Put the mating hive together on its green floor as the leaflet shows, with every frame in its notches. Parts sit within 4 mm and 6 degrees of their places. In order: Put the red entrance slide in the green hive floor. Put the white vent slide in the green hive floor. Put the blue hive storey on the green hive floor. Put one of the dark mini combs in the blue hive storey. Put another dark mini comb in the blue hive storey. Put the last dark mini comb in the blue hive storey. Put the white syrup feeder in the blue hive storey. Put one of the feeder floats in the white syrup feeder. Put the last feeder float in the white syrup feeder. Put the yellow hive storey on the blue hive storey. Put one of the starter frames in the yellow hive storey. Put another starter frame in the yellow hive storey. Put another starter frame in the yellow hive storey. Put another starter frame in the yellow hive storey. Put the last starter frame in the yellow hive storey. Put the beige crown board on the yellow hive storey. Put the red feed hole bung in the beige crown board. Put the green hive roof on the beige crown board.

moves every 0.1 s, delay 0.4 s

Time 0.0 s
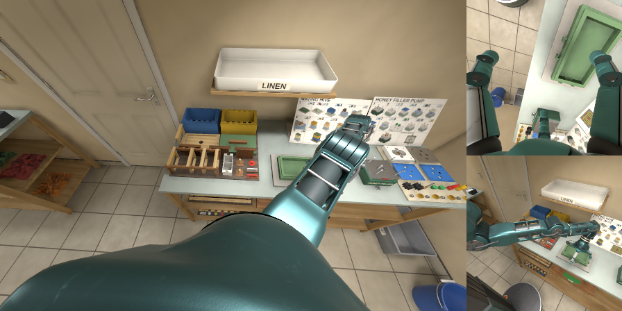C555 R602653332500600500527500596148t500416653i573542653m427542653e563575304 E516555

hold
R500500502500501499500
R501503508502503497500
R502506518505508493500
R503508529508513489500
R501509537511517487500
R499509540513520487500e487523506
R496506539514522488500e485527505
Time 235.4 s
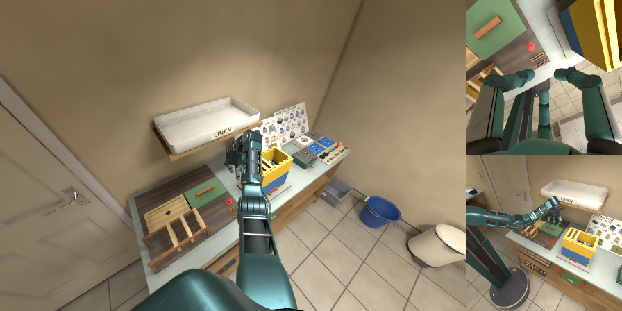C542 R504648381505600505591497459037t500473653i523514653m476514653e514612308 E555542

B437500499
B441500500
B446500500
B452500500
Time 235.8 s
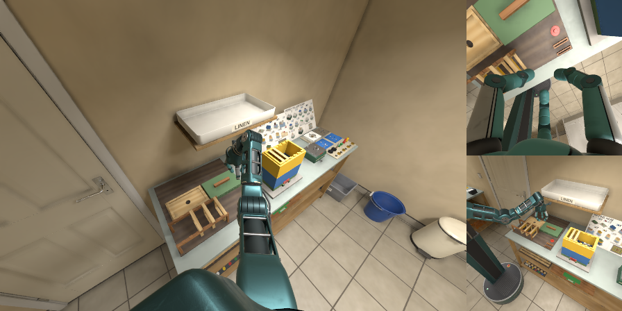C542 R504648381505600505591497459037t500473653i523513653m476514653e514612309 E555542

B460500500
B468500500
B475500500
B484500500
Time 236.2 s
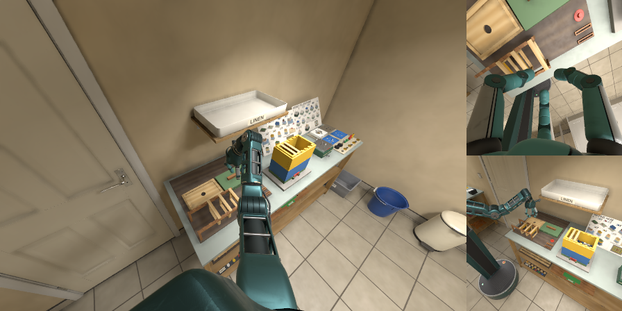C542 R504648381505600505591497459037t500473653i523513653m476514653e515612309 E555542

B493500500
hold
hold
R498510498
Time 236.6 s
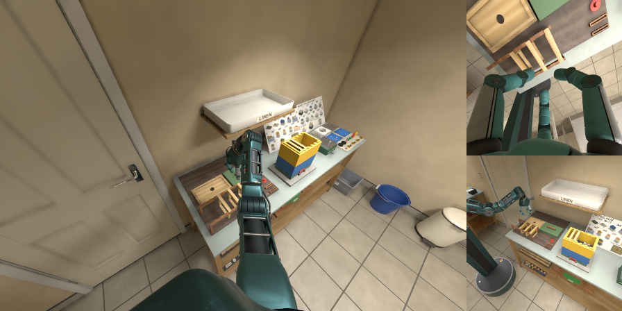C542 R504647381506600505591497459037t500473653i523513653m476514653e515612309 E555542

R491520493
R484532488
R481540485500500500500
R481547484499500501500
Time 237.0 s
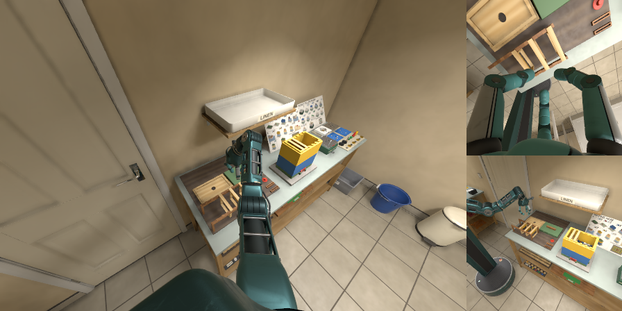C542 R504648381505600505591497459037t500473653i523514653m476514653e514612309 E555542

R482548485
R482547485499500501500
R482544485
R485537487
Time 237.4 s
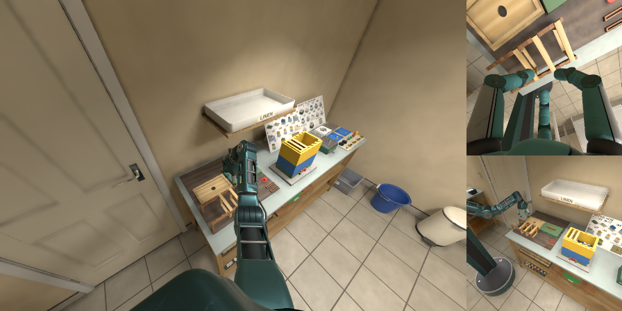C542 R499660377505600504591497459037t500473653i523514653m476514653e512620303 E555542

R488528491
R494521495
R498515498
R500509500
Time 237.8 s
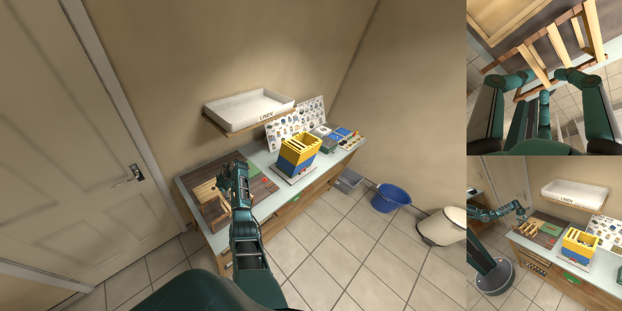C542 R491680370504600503591497459037t500473653i523514653m476514653e508629295 E555542

hold
hold
hold
hold
